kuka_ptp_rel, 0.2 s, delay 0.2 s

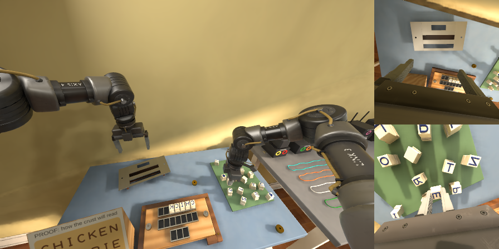R joints 98 40 -125 106 -60 -2 79, 489 -315 48, 0 0 -100, -96 27 0, 21. L joints 116 10 -117 77 -75 29 155, 598 139 263, 0 0 -100, 0 -100 0, 110. Torso joints 801. Base. Camera 139 -18 658, 83 -16 -54, -19 -98 0

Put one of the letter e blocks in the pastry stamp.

R: PTP_REL {A1 0.35, A2 -4.37, A3 2.48, A4 3.11, A5 -1.87, A6 -0.08, A7 5.54}
R: GRIP(0.0)
L: PTP_REL {A1 -0.10, A2 -0.01, A3 -0.17, A4 -0.35, A5 0.06, A6 0.11, A7 -0.32}
